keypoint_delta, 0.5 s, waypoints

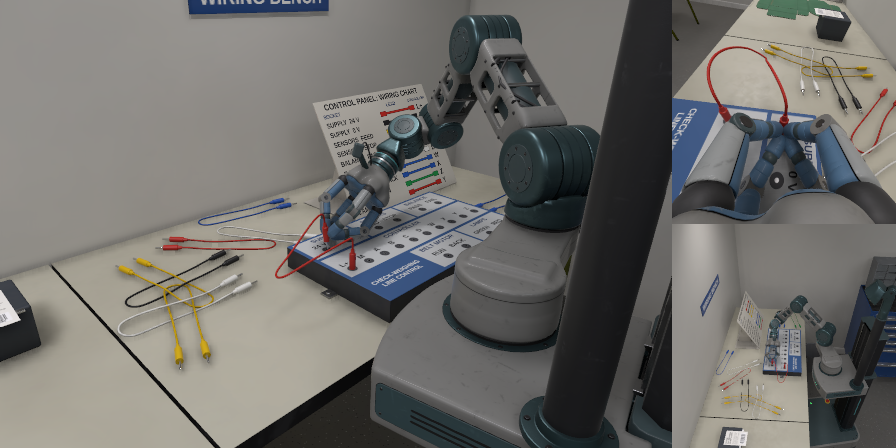R -8 419 907, -60 57 -56, -29 50 82, 6, tips 0 -15 155, 12 0 155, 0 10 154, -8 0 153. Base. Camera 1317, 0 41 91, 100 0 0

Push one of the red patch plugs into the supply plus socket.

R500503500499504504502498495t500509496i487500492m500489494r510500495 B500500501
